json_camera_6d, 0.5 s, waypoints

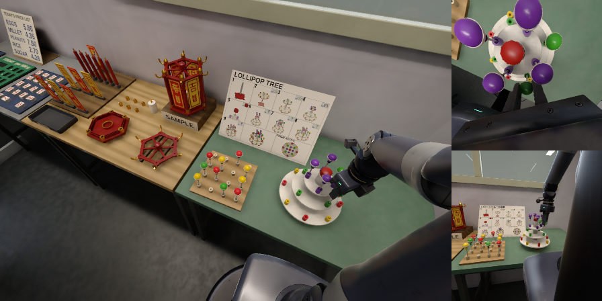R 339 128 624, -2 57 82, 94 -28 21, 25. Base. Camera 757, 0 -61 -80
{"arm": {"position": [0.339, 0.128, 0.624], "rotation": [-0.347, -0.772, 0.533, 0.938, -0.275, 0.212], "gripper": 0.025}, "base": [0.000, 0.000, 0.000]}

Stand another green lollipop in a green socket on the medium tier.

{"arm": {"position": [0.338, 0.134, 0.633], "rotation": [-0.347, -0.772, 0.533, 0.938, -0.275, 0.212], "gripper": 0.039}, "base": [0.000, 0.000, 0.001]}
